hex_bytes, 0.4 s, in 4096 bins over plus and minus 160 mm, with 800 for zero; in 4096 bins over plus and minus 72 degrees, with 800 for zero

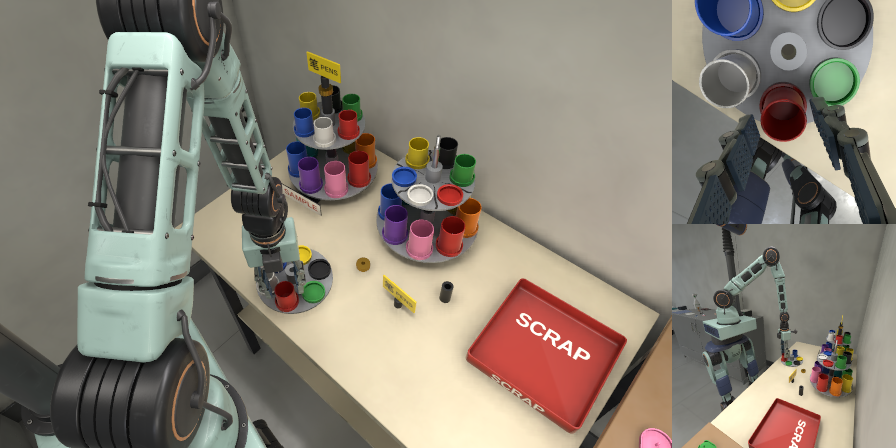R -159 837 510, 0 100 0, 99 0 14, 53. Base. Camera 905, -5 78 62, 100 6 0

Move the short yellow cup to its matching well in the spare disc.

8E496F4928008008009DB800800800
